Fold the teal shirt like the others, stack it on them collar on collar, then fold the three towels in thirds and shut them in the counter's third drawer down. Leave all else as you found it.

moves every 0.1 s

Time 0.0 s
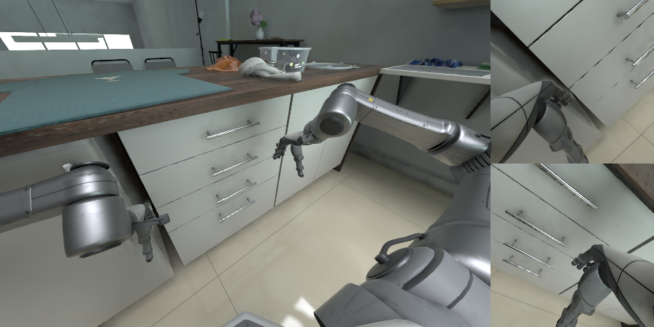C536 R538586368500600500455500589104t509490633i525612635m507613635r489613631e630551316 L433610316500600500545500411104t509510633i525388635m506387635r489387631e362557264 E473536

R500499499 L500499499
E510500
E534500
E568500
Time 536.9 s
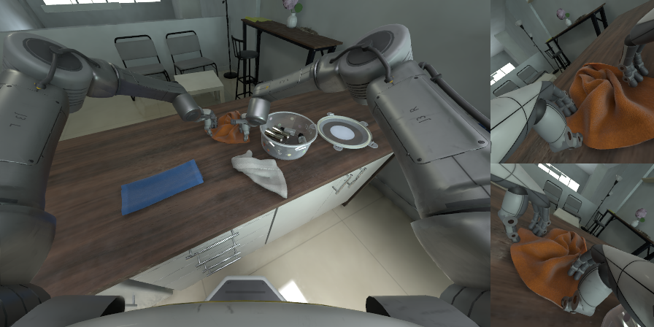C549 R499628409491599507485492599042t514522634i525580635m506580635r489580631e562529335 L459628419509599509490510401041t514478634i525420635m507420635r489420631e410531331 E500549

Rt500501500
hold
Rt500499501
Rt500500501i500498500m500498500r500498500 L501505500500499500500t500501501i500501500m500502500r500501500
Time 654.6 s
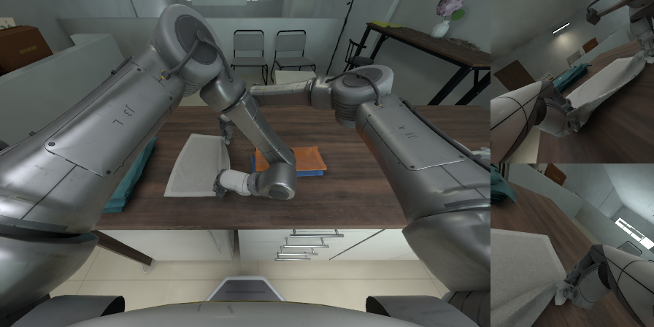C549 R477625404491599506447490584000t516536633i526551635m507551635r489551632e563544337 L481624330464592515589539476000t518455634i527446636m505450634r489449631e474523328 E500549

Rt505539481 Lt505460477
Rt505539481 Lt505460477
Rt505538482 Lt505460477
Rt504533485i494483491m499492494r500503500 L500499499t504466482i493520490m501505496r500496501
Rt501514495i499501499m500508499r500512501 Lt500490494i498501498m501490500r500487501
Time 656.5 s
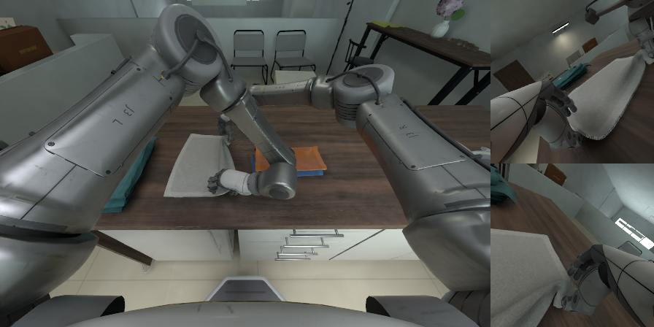C549 R477625404491599506447490584042t514522634i525580635m507580635r489580631e563544337 L482624330464592515589539476042t514478634i525420636m507420635r489420631e474523328 E500549

hold
R499498498
R500497498 L502499499
R501495498 L506498498
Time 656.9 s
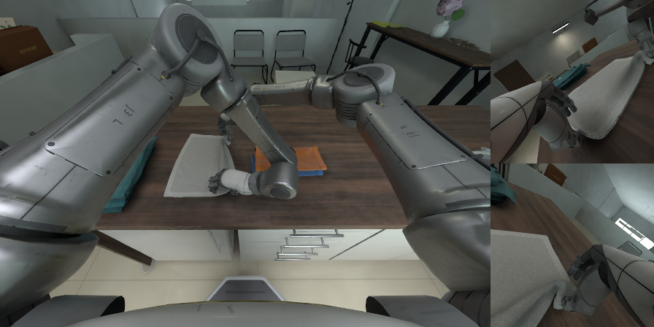C549 R478624404491599506447490584042t514522634i525580635m507580635r489580631e564544337 L483624330464592515589539476042t514478634i525420636m507420635r489420631e475522328 E500549

R502493498 L508497498
R502492498 L508496499
R502493498 L508496500
R502493499 L508497499
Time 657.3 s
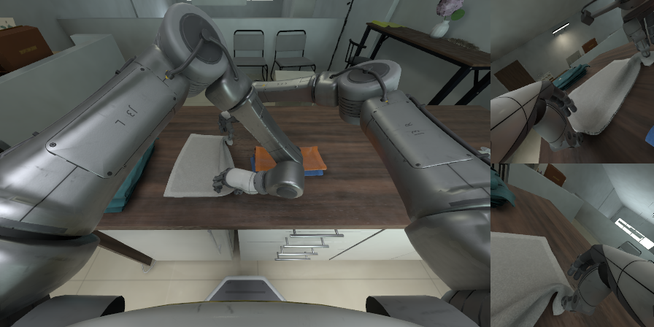C549 R478622404491599506447490584042t514522634i525580635m507580635r489580631e565542336 L487623330464592515589539476042t514478634i525420636m507420635r489420631e477522327 E500549

R501493499 L508497499
R501493498 L509496499
R502491498500501500500 L508493499500501499500
R502488498500502500500 L505489499500502498500e501490497
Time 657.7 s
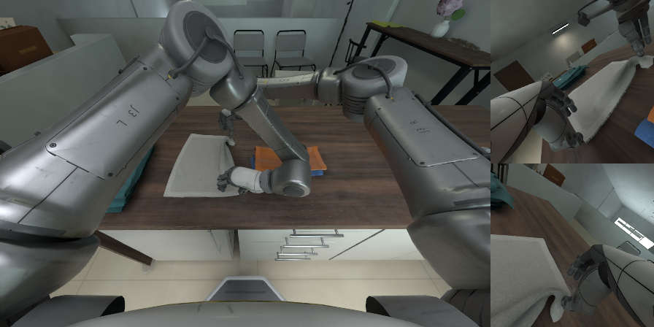C549 R479618404491599506448490585042t514522634i525580635m507580635r489580631e566540336 L490621330465592515589538475042t514478634i525420636m507420635r489420631e479522326 E500549

R502486497500502500500 L504487499499502498500
R502486496500503500500 L503486499499503497500
R502487497500503500500 L504486499499503497500
R502486498500503500500 L504486499499503497500
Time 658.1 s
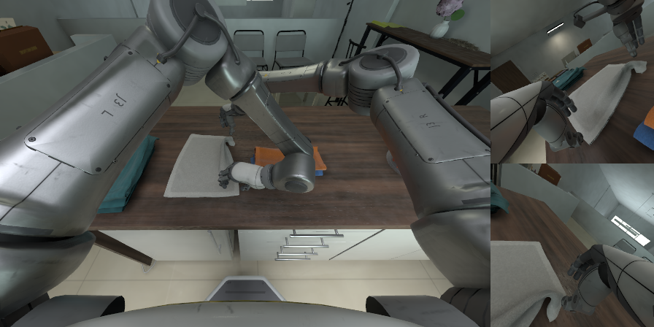C549 R481613403491599507452490587042t514522634i525580635m507580635r489580631e567535336 L492615330469594515589534471042t514478634i525420636m507420635r489420631e477516325 E500549

R502486497500502500500 L504486499499502498500
R502486497500502500500 L504485499500502498500
R502486497500503500500 L504486499500503497500
R502486497500503500500 L504486499499503497500
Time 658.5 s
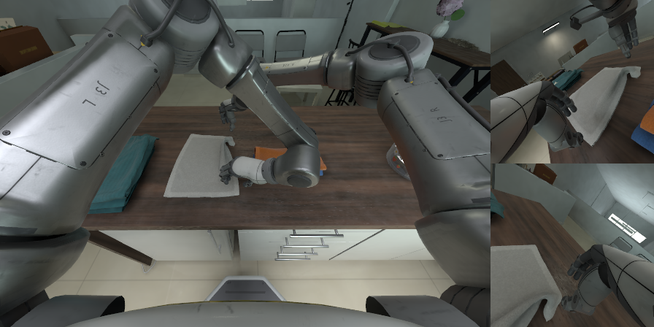C549 R482608403491599507455490589042t514522634i525580635m507580635r489580631e568531335 L494610330473595516589531467042t514478634i525420636m507420635r489420631e475511324 E500549

R501490498 L503489499499502498500
hold
R500499499
hold
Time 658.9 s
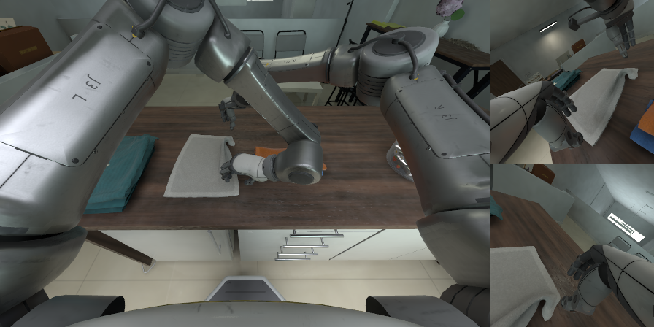C549 R482606403491599507456490589042t514522634i525580635m507580635r489580631e569529335 L495608330474595515589529465042t514478634i525420636m507420635r489420631e474508324 E500549

hold
R501498496500502500500 L490498501500503499500
R504497492500504500500 L476497504499509498500
R504497490500504500500 L467496506498513497500
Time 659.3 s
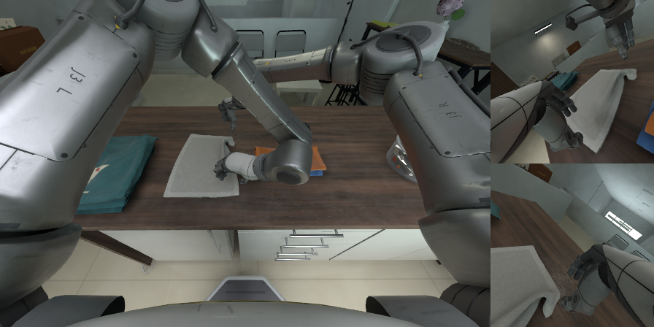C549 R483606401491599507459489591042t514522634i525580635m507580635r489580631e569527334 L489607332478596516586527458042t514478634i525420636m507420635r489420631e469506324 E500549

R504497490500504500500 L464496507498514497500
R505497490500505500500 L465496507498513498500
R506498489500505500500 L466496508498513498500
R506498489500504500500 L466496508499513497500e459485496
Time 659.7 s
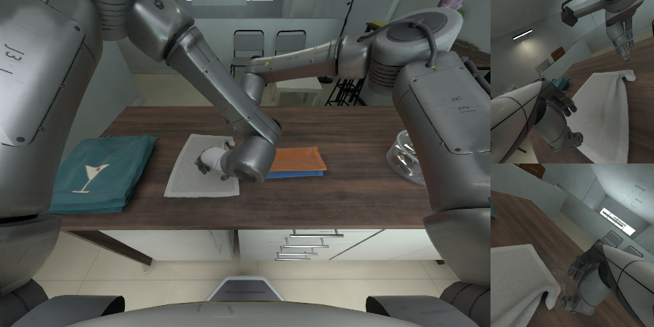C549 R486605397491599508465489593042t514522634i525580635m507580635r489580631e571523333 L475606336485597517577522440042t514478634i525420636m507420635r489420631e453499325 E500549

R505497490500504499500 L465496507499513497500e458485494
R505496490500505499500 L465496507498513498500
R505497489499505500500 L465495508498513498500
R506498489499504500500 L466496508499513498500
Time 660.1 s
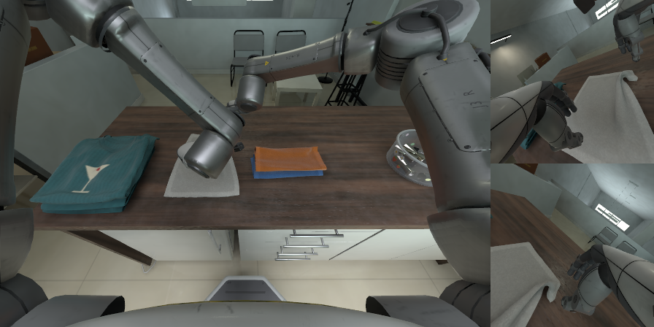C549 R488604393491599508472490595042t514522634i525580635m507580635r489580631e572520332 L461605339492598516565517426042t514478634i525420636m507420635r489420631e434493321 E500549

R506497490500504500500 L466496508499513497500
R504500484500505500500 L469500509498514498500
R499506474499505500500e494494499 L474505510498516499500
R496511468499505499500 L479509512499516500500
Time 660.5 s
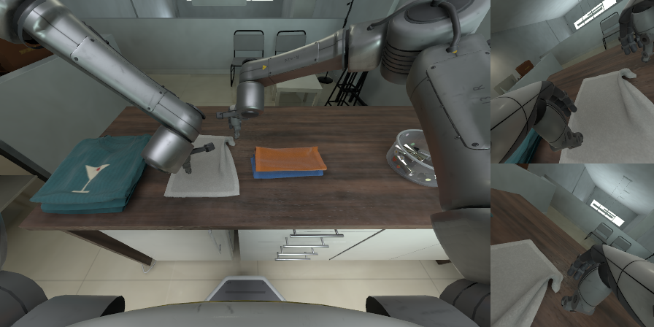C549 R489606385492599508478490597042t514522634i525580635m507580635r489580631e573517331 L449606344499599514547513413042t514478634i525420636m507420635r489420631e413491314 E500549

R495512466499505499500 L480511513499516499500e455514487
R495511466500505500500 L480511513499517499500e448520484
R495511466499505500500 L479511513499517499500e448521481
R495511466499506499500 L479510513499516500500e454520479
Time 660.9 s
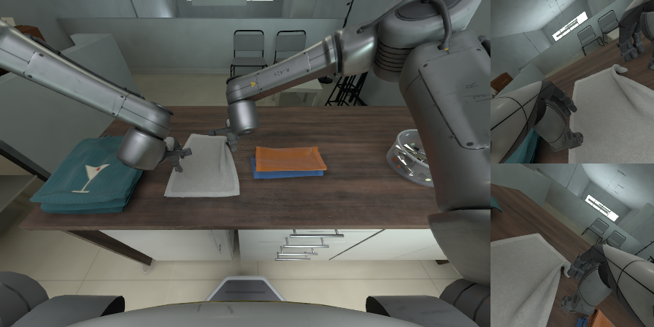C549 R487610373492599509485490598042t514522634i525580635m507580635r489580631e569516331 L442611349502599512527511404042t514478634i525420636m507420635r489420631e393497308 E500549

R496511467499506499500 L480510513498516500500e458520478
R496511467499505499500 L480511513498517499500e463519478
R497511467499505500500 L480510514499517499500e469517480
R498509475499504500500 L485507510500512499500e480513486
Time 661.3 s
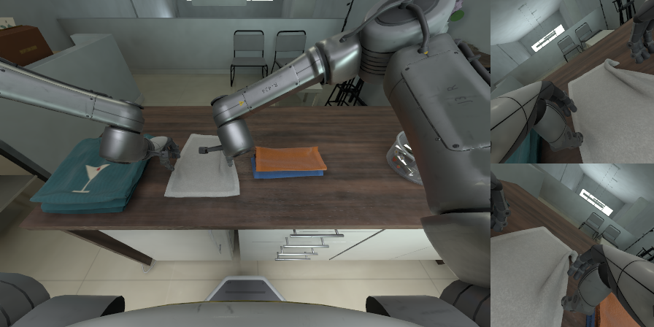C549 R485615358493599508494491599042t514522634i525580635m507580635r489580631e563518333 L432616356505600508500508400042t514478634i525420636m507420635r489420631e377505298 E500549

R500504488 L494502505500505499500e491507494
L500499501e499503500
hold
hold
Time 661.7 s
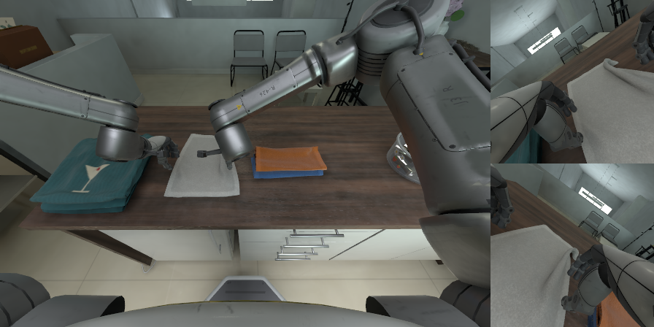C549 R485616357494600508495492600042t514522634i525580635m507580635r489580631e561518333 L431616356506599508498508400042t514478634i525420636m507420635r489420631e375506296 E500549

L501499499
hold
L502499499
hold
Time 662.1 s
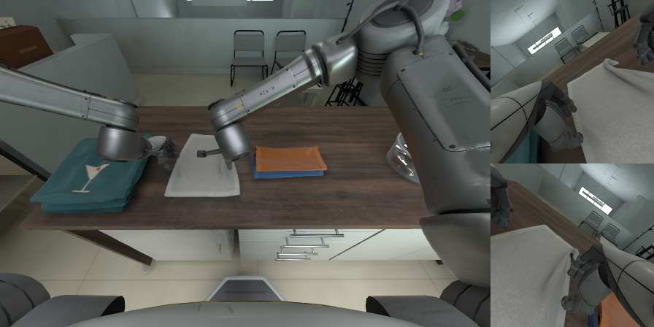C549 R485616357494600508494492600042t514522634i525580635m507580635r489580631e561518333 L432616356506599508498508400042t514478634i525420636m507420635r489420631e375506296 E500549

hold
hold
R501501499 L501500498
R501508499501500499500 L502507498500500501500e498511505
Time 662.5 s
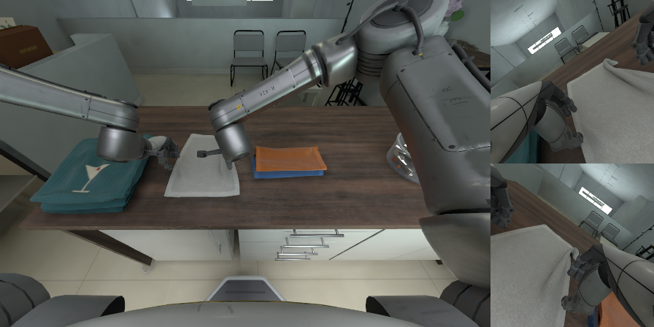C549 R485617357494600508495492600042t514522634i525580635m507580635r489580631e561518333 L432617356506599508498508400042t514478634i525420636m507420635r489420631e375506297 E500549

R501515499 L502515499e496521508
R500519500500500498500 L501520500500500502500e495526510
R500519500 L501519500e495525509
R501514499 L501514499e498518507
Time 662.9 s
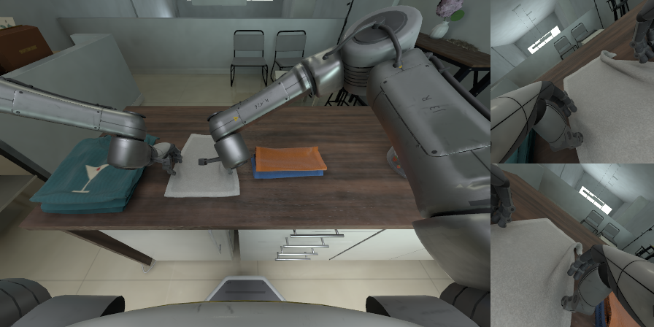C549 R485625357496600508494492600042t514522634i525580635m507580635r489580631e558523334 L432625356504600507498507400042t514478634i525420636m507420635r489420631e373515299 E500549

R501509498 L501509498
R501506498 L501506498
R501506499 L501506499
R501507499 L501506499
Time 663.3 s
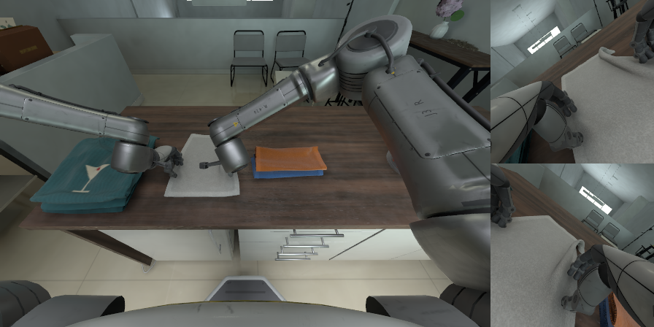C549 R485628357496600508494492600042t514522634i525580635m507580635r489580631e557526335 L432628356504600508498508400042t514478634i525420636m507420635r489420631e372519301 E500549

R501507499 L501506499
L501506499
hold
Lt500502501
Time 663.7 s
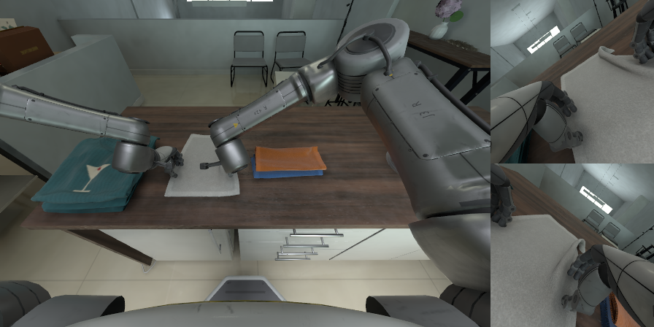C548 R485628357496600507494492600041t514523634i525580635m507580635r489580631e557527336 L432628357504600507498507400041t514477634i525420636m507420635r489420631e372519302 E500549

hold
Ri500498500m500498500r500499500 Lt500501501i500502500m500502500r500502500
Rt500503501i500495500m500495500r500496500 Lt500497501i500505500m500505500r500505500
Rm500495500 Li500505500
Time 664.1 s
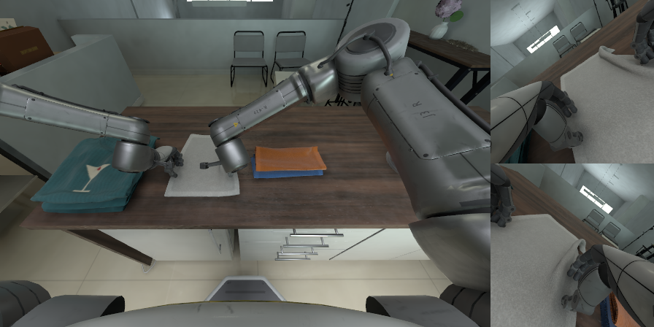C548 R485628357496600507494493600037t514523634i525576635m507577636r489578631e557527336 L432628357504600507498507400037t514477634i525423636m507423635r489423631e373519302 E500549

Ri500495500m500495500r500496500 Lt501496500i500505500m500505500r500505500
Rt501505500i500495500m500495500r500496500 Lt501495500i500505500m500505500r500505500
Rt501505500i500495500m500495500r500496500 Li500505500m500505500r500505500
Rt501506500i500495500m500494500r500496500 Lt500500499i500506500m500505500r500505500
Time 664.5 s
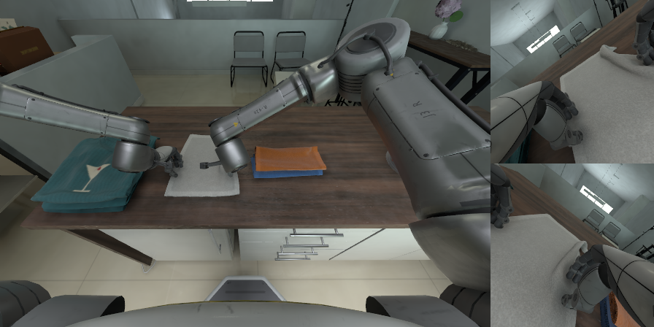C548 R485628357496600507494493600030t514525635i525570635m507571636r489573631e557527336 L432628357504600507498507400030t514475634i525429636m507429635r489429631e373519303 E500549

Rt500501500i500495500m500494500r500496500 Lt500501500i500506500m500505500r500505500
R501505501i500495500m500494500r500496500 Li500506500m500505500r500505500
Ri500495500m500494500r500496500 Li500506500m500505500r500505500
Ri500495500m500494500r500496500 Li500506500m500505500r500505500
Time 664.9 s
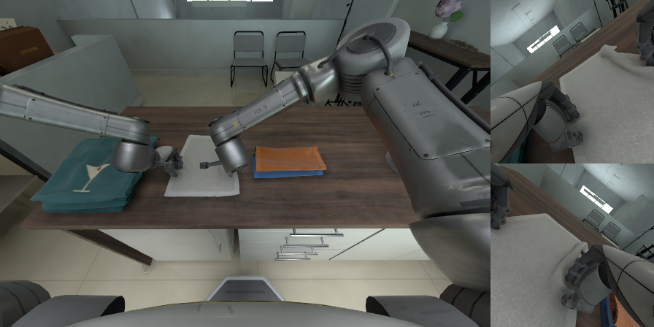C548 R485628357496600507494493600023t514524634i525564636m507563636r489568631e557527336 L432628357504600507498507400024t514476634i525437636m507435636r489436631e373519303 E500549

Ri500495500m500494500r500496500 Li500506500m500505500r500505500
Ri500494500m500494500r500496500 Li500507500m500505500r500505500
Ri500494500m500494500r500496500 Li500507499m500506499r500505500
Ri500494500m500494500r500496500 Li500508499m500506500r500505500
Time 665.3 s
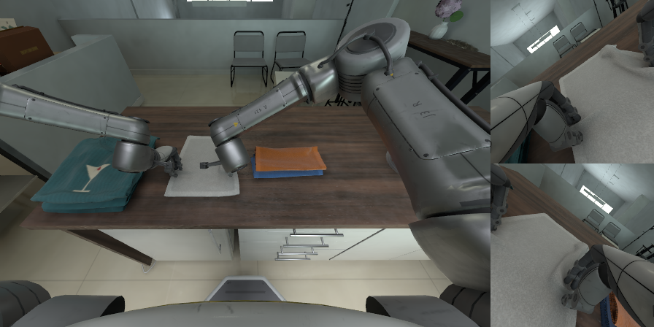C548 R485628357496600507494493600016t514524634i525558636m507556636r489563631e557527336 L432628357504600507498507400017t514476634i525445636m507442635r489442631e373519303 E500549

Ri500494499m500494499r500496500 Lm500505500r500505500
Rt501504500i500495499m500498499r500495500 Lm500505500r500505500
Rt502520495i498491496m499495497r500493500 Lt501496500i500499500m500501500r500505500
Rt504536489i495485493m499492496r500492500 Lt502481496i498507497m499504497r500503500
